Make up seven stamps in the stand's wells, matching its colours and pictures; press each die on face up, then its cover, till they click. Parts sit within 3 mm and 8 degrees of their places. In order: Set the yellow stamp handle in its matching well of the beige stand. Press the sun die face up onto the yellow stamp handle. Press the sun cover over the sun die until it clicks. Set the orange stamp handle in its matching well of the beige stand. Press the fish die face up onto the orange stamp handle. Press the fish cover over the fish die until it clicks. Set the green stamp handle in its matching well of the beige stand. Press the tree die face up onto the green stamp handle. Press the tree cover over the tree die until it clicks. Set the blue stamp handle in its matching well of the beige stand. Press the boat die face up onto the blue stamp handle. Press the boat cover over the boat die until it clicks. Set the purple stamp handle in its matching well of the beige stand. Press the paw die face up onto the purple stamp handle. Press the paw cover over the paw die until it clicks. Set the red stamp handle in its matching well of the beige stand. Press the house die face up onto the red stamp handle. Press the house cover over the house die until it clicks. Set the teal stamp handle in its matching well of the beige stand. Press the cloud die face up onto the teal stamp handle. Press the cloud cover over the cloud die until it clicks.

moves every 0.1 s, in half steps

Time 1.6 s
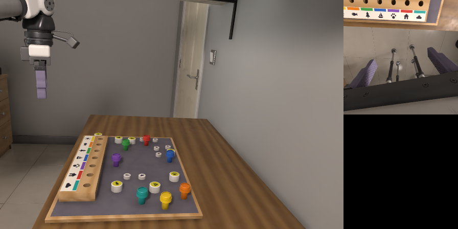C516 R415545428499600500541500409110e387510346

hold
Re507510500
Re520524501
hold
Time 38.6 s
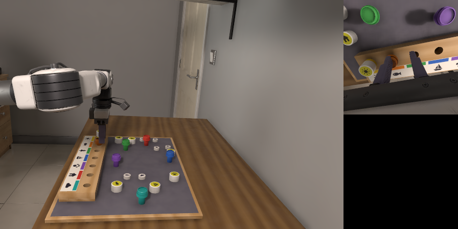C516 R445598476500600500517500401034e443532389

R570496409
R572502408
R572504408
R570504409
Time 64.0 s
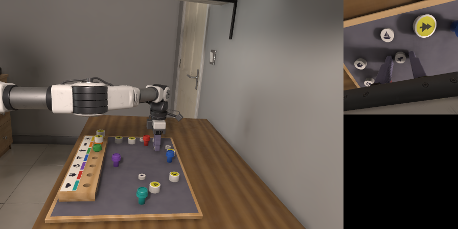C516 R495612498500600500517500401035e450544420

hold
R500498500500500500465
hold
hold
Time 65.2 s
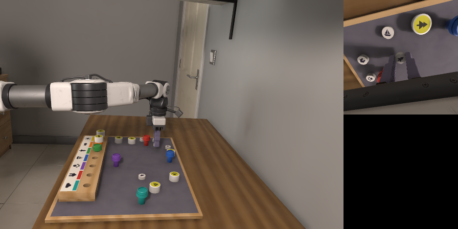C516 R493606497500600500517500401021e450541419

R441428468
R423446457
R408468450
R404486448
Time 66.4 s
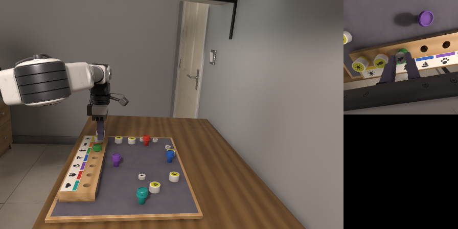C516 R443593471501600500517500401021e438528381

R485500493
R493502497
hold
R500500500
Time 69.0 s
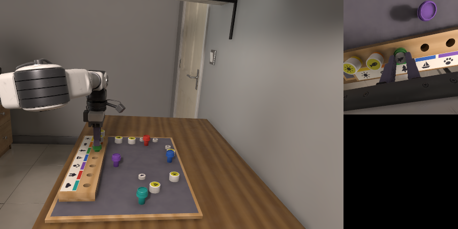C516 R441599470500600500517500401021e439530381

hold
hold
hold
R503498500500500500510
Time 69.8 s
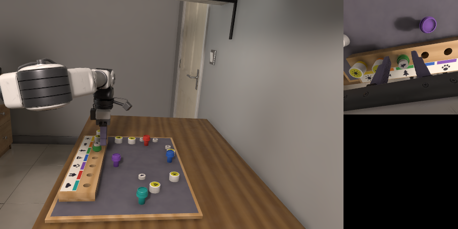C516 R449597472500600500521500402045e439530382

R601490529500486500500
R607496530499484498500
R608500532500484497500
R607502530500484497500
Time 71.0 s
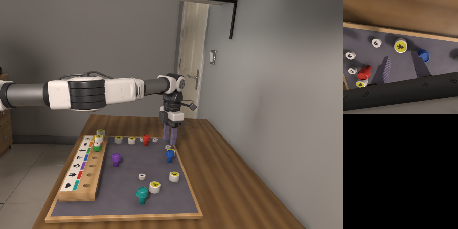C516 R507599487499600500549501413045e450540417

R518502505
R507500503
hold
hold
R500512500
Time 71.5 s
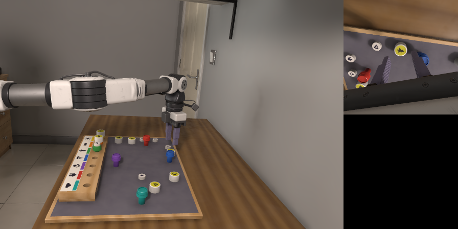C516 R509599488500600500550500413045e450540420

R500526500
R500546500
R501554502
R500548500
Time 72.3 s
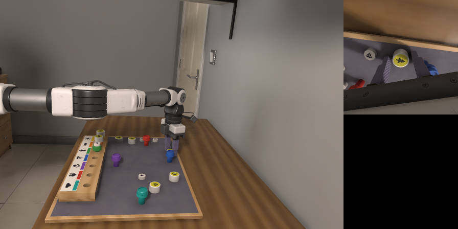C516 R509611488500600500550500413045e450546420

R500500500500500500460
R500500500500500500460
R500500500500500500460
R500500500500500500460
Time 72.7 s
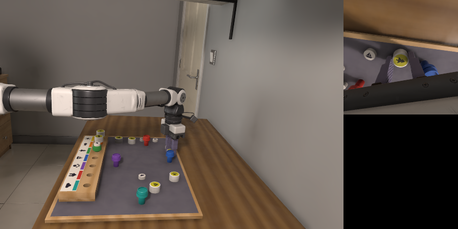C516 R509611488500600500549500413032e450546420

R500500500500500500490
R500500500500500500490
R500496500500500500490
R500484500
R494468499
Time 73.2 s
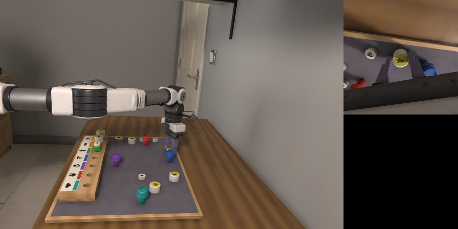C516 R509609488500600500549500413032e450546420

R481444494
R463428489
R438428482
R418446477
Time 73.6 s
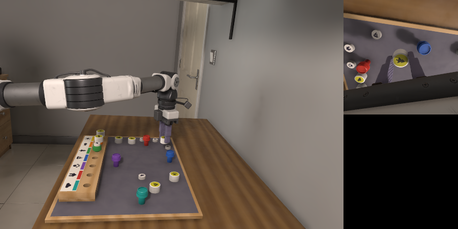C516 R500596485501600500550499413032e449538413

R403468473
R397484472
R393494470
R393500470
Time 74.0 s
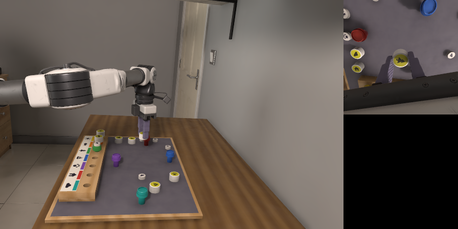C516 R482592480501600500550499413032e446533398

R393502470
R393502470
R393502470
R394502472
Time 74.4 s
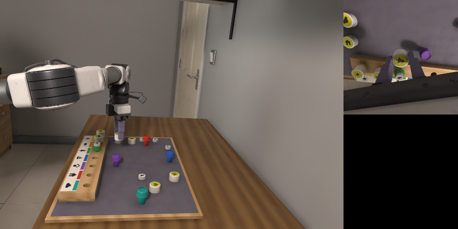C516 R460593475501600500550499413032e442531387

R404502475
R419500479
R442502484
R464502491
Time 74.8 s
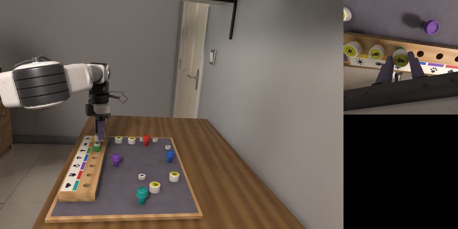C516 R443593470501600500549499413032e438529381

R483500497501500502500
hold
R500500500
hold
R500502500
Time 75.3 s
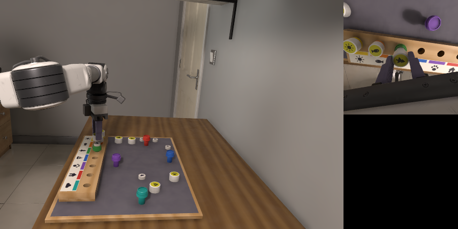C516 R441593470500600500550500413032e438529380

R500514500
R500524500
R500526500
R500520500
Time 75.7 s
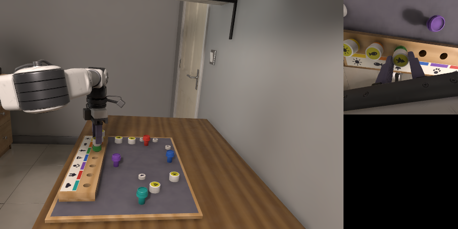C516 R441596470500600500549500413032e439531380

R499514498
R500512500
R500516500
R500520500
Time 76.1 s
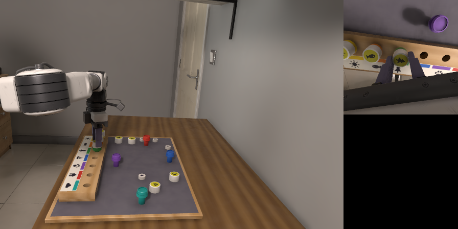C516 R441600470500600500549500413032e439532380

R500522500
R500524500
R500526500
R500524500
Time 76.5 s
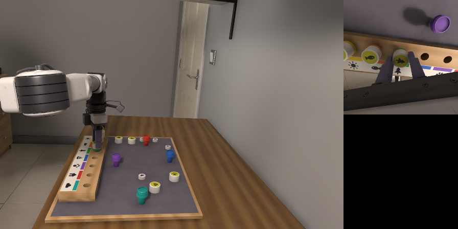C516 R441601470501600501550500413032e439533381

R499514498
R499502498
R499494498
R499488498
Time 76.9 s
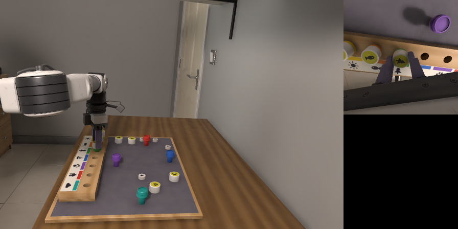C516 R441601470500600500549500413032e439533380

R500488500
hold
hold
hold
R500506500
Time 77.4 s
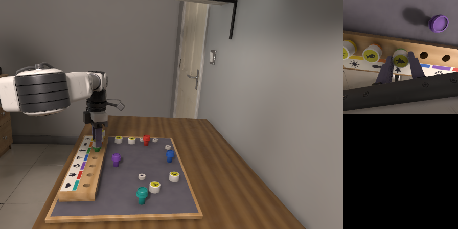C516 R441600470500600500549500413032e439532380

R500512500500500500513
R500510500
hold
hold
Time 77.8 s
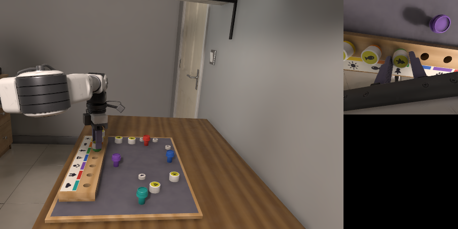C516 R441601470500600500549500413043e439533381

hold
hold
R500498500
R500486500
R506472501
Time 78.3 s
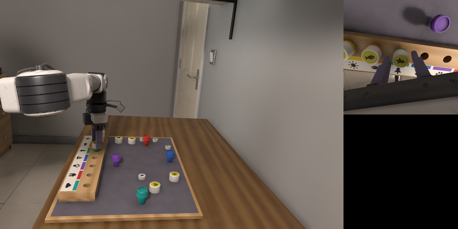C516 R441600470500600500550500413045e439532380

R538468502
R574476504
R599488506
R608500507
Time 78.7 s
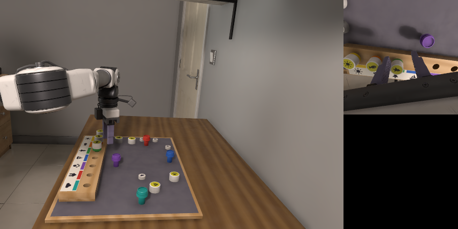C516 R454595470500600500549500413045e439532382

R612506506
R612508506
R613506508
R613506508
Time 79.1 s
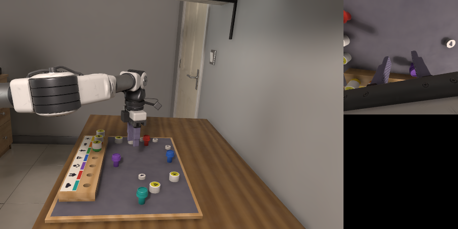C516 R476596471499600500550501413045e443535388

R615508507
R612508506
R601506507
R588506507
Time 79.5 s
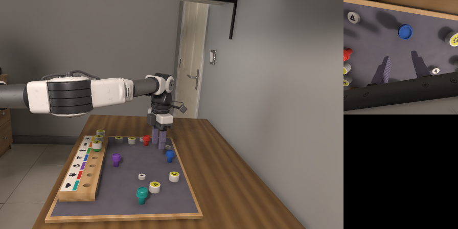C516 R499598472499600500549501413045e447538399

R562504505
R540502504
R518502502
hold
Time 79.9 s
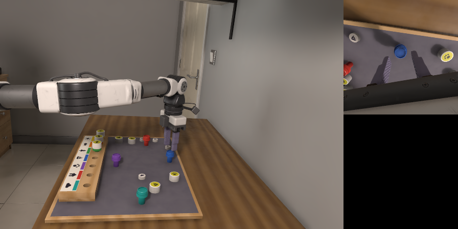C516 R508598473499600500550501413045e448539406

hold
hold
R501508502
R501518502
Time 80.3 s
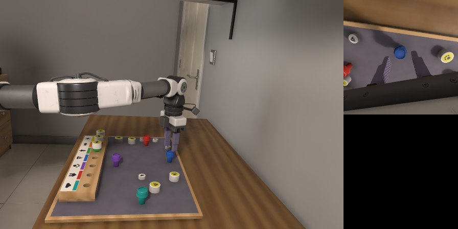C516 R508600473500600500550500413045e449539405

R501532502
R500538500
R500534500
R500522500
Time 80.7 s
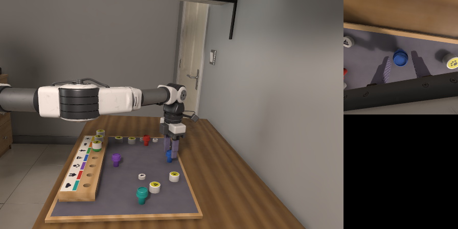C516 R508606473500600500550500413045e449543406

R500510500
hold
hold
R500500500499500498460
R500500500499500498460
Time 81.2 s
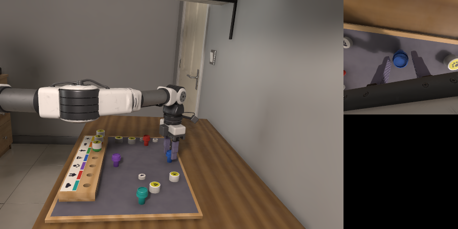C516 R508607473500600500549500413045e449543406

R500500500500500500460
R500500500500500500460
hold
hold
R499490498
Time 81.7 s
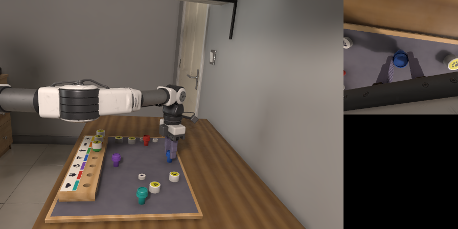C516 R508607473500600500549500413030e449543406

R497474500
R485450496
R464426491
R438422482
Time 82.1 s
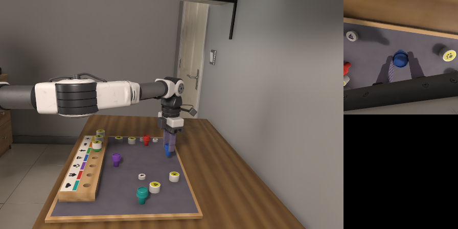C516 R505598472501600500549499413030e448538402

R413438473
R395464469500500503500
R386484467
R384496467
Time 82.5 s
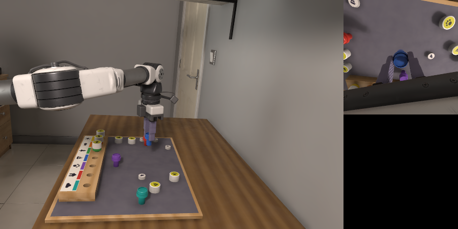C516 R485589467501600500550499413030e442531388

R384500467
R384502467
R384502467
R388502469
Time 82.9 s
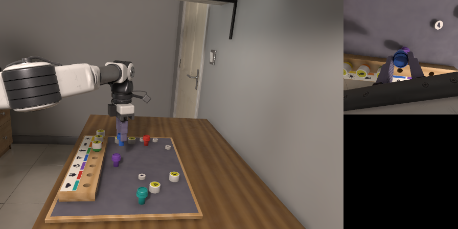C516 R465589461501600500550499413030e435529375

R396500471
R418502477
R445500485
R470502492
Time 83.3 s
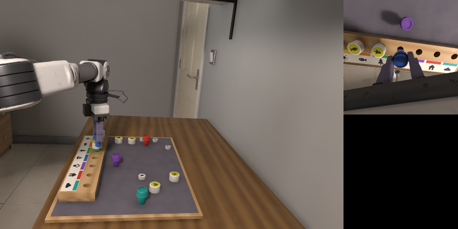C516 R445589456501600500549499413030e430527368

R488500496501500502500
hold
R500500500
hold
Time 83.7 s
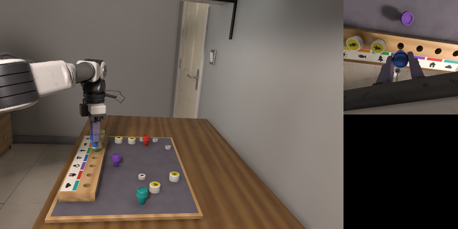C516 R443589456500600500549500413030e429528367

R500512500
R501532502e504508502
R501546502
R503550500
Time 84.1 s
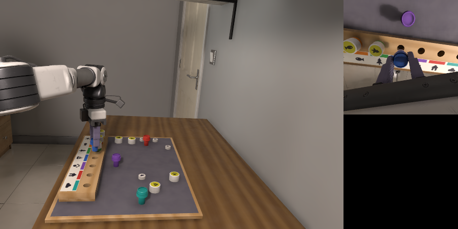C516 R443594456500600500549500413030e430529367

R500540500
R500528500
R500522500
R500524500
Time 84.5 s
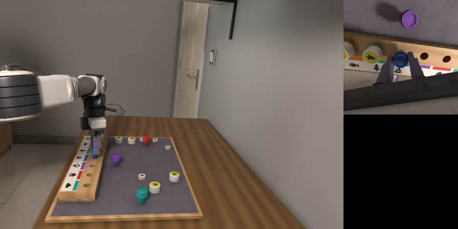C516 R443601456500600500549500413030e431533367

R500524500
R500520500
R500512500
hold
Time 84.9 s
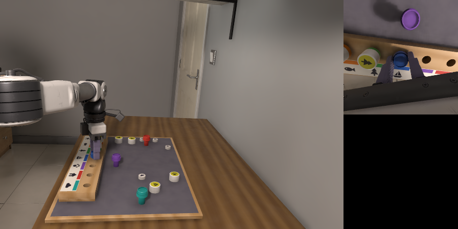C516 R443605456500600500549500413030e431534367

hold
R500502500500500500514
hold
hold
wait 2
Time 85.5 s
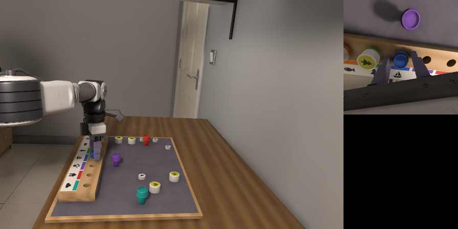C516 R443605456500600500550500413044e431534367

hold
R501490502
R503476500
R515460511500500500491
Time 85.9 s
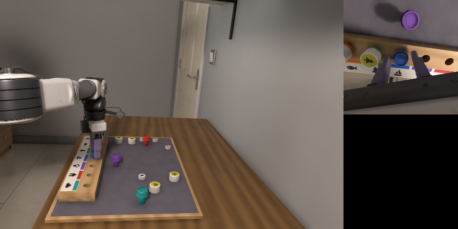C516 R444602456500600500549500413044e431533367

R537448528
R561454548
R578476562
R588498570
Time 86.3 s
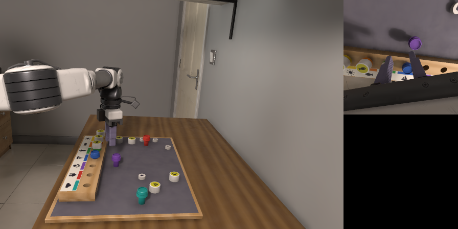C516 R457595466500600500550500413035e436530376

R591508573
R591510570
R591508570
R591508570
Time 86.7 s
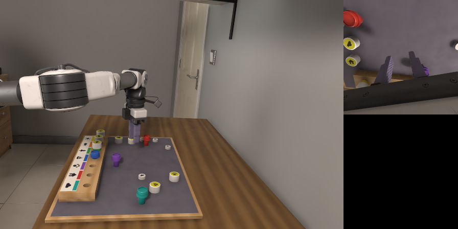C516 R476596480499600500550500413035e445533394

R592510572
R591510570
R591510570
R586508567
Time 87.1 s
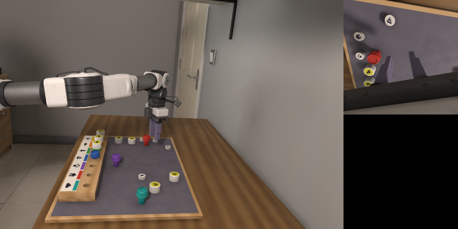C516 R494598494499600500550500413035e449537414

R580508561500500497500
R563506548
R543506533
R524504517
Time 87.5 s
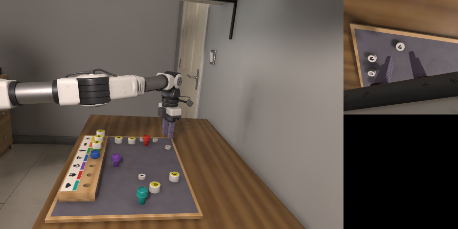C516 R506599503499600500549500413035e449540432

R512502506
hold
hold
hold
R500512500
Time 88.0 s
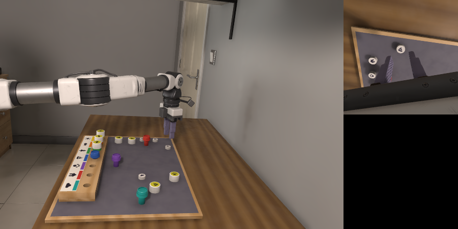C516 R506599503500600500549500413035e449541434

R500528500
R500548500
R502558499
R500552500
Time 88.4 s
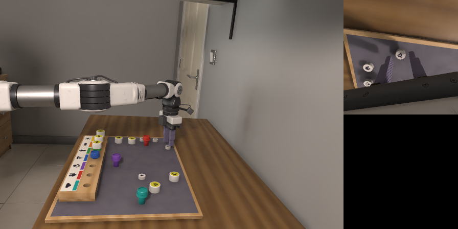C516 R506608503500600500549500413035e449545434

R500534500
hold
R500504500
hold
R500500500500500500465
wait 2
